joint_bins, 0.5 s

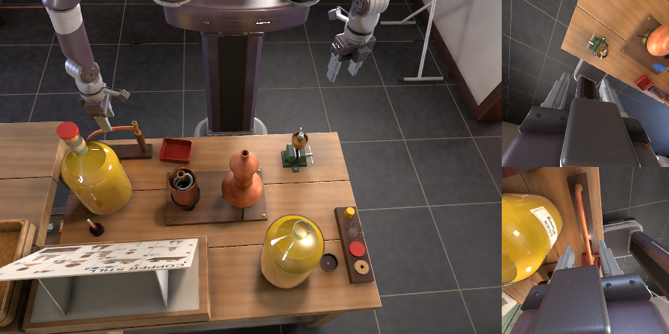R joints 44 46 35 93 -2 7 49, 307 -426 899, -1 0 -100, -100 1 1, 47. L joints 18 -1 37 113 0 32 0, 335 276 1115, -1 0 -100, 31 -95 0, 60. Torso joints 861. Base. Camera 1039 -84 1813, -50 9 -86, 9 99 6

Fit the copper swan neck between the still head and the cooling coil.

130 147 129 115 143 122 110 128 128 128 128 128 128 128 128 162 128 128 128 128
